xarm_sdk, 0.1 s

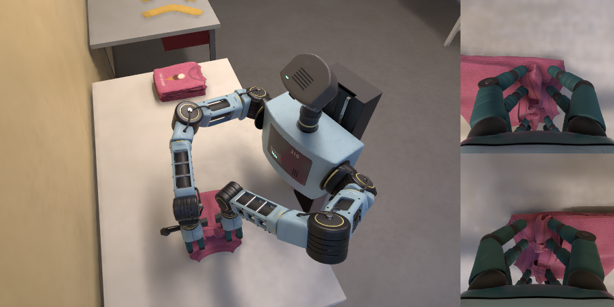R 501 -1 36, 0 0 -100, -33 -95 0, 30, tips 19 -23 131, 19 23 131, -19 23 131, -19 -23 131. L 380 40 36, 0 0 -100, 32 95 0, 31, tips 19 23 131, 19 -23 131, -19 -24 131, -19 23 131. Base. Camera 654 431 1057, -36 -51 -78, -81 58 0
right.set_servo_cartesian([500.6, -0.6, 36.0, -179.9, 0.2, -19.0])
right.set_gripper_position(231)
right.move_thumb(18.7, -23.3, 131.1)
right.move_index(18.6, 23.2, 131.1)
right.move_middle(-18.6, 22.8, 130.9)
right.move_ring(-18.6, -23.1, 131.1)
left.set_servo_cartesian([380.4, 39.6, 35.6, 180.0, 0.2, 161.1])
left.set_gripper_position(232)
left.move_thumb(18.8, 23.3, 131.2)
left.move_index(18.6, -23.4, 130.9)
left.move_middle(-18.6, -23.8, 131.2)
left.move_ring(-18.6, 23.2, 130.9)
base.move(0.0, 0.0, 0.0)

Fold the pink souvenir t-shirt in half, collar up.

right.set_servo_cartesian([502.4, 4.0, 35.4, -179.8, 0.1, -19.0])
right.set_gripper_position(258)
right.move_thumb(18.5, -25.2, 131.1)
right.move_index(18.6, 24.6, 131.1)
right.move_middle(-18.6, 25.2, 131.0)
right.move_ring(-18.6, -26.1, 131.1)
left.set_servo_cartesian([382.0, 44.2, 35.2, 179.9, 0.2, 161.1])
left.set_gripper_position(260)
left.move_thumb(18.8, 24.9, 131.1)
left.move_index(18.6, -25.4, 130.9)
left.move_middle(-18.6, -25.8, 131.2)
left.move_ring(-18.6, 24.7, 130.8)
base.move(0.0, 0.2, 0.0)
